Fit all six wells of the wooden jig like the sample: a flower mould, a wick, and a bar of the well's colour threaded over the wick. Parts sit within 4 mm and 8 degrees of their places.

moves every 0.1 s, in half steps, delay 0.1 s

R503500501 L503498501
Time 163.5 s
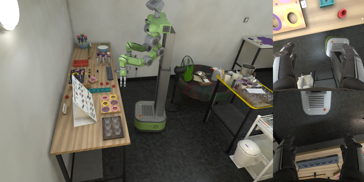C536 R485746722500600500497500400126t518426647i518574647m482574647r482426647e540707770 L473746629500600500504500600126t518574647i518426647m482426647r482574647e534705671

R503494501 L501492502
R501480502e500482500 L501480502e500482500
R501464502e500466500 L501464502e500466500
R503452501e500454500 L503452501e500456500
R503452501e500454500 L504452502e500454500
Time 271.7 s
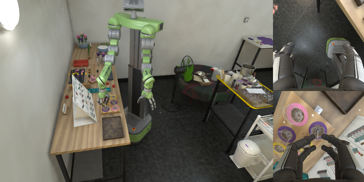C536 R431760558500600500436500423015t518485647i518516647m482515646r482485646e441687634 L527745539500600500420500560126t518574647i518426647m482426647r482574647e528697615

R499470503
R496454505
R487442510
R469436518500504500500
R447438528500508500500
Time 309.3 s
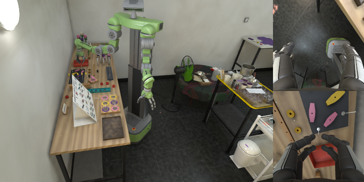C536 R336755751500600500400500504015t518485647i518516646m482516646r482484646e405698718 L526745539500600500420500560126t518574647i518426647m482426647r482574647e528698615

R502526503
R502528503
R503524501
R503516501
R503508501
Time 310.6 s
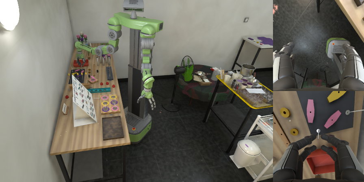C536 R336762751500600500400500504008t518489647i518513646m482513646r482487646e405701718 L526745539500600500420500560126t518574647i518426647m482426647r482574647e528698615

R503498501t500505500m500496500r500504500
Rt500505500i500495500m500496500r500504500
Ri500495500m500496500r500504500
Rt500500499i500500499m500496501r500504501
Ri500500499m500496500r500504500
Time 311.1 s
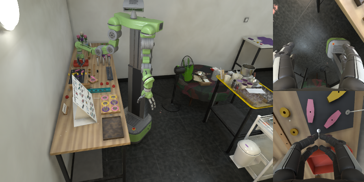C536 R336762751500600500400500504000t518494647i518509647m482508646r482492646e405701718 L526745539500600500420500560126t518574647i518426647m482426647r482574647e528698615

Rt500503499i500496498m500499499r500501499
Ri500496499
hold
hold
R503486501
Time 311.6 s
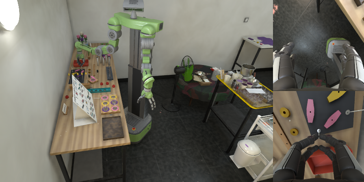C536 R336762751500600500400500504000t518494647i518509647m482507646r482493646e405701718 L526745539500600500420500560126t518574647i518426647m482426647r482574647e528698615

R503470501
R503452501
R503440498
R503432489e498484497
R505432476
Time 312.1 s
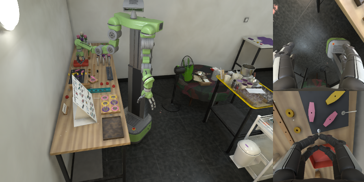C536 R336752750500600500400500504000t518494647i518509647m482507646r482493646e405697718 L526745539500600500420500560126t518574647i518426647m482426647r482574647e528698615

R504442451
R505452428
R505460412
R505460403
R502462398
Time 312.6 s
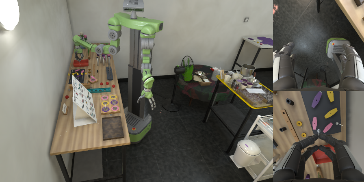C536 R336738733500600501400500503000t518494647i518509647m482507646r482493646e408693709 L526745539500600500420500560126t518574647i518426647m482426647r482574647e528698615

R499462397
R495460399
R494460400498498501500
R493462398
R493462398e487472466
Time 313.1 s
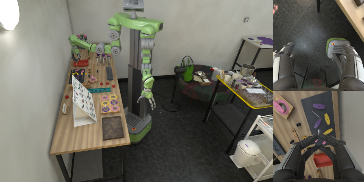C536 R335728706499600501400499503000t518494647i518509647m482507646r482493646e410685699 L526745539500600500420500560126t518574647i518426647m482426647r482574647e528698615

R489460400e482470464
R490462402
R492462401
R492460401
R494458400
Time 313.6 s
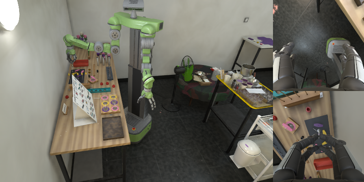C536 R333718678500600501400500503000t518495647i518508647m482507646r482493646e405676689 L526745539500600500420500560126t518574647i518426647m482426647r482574647e528698615

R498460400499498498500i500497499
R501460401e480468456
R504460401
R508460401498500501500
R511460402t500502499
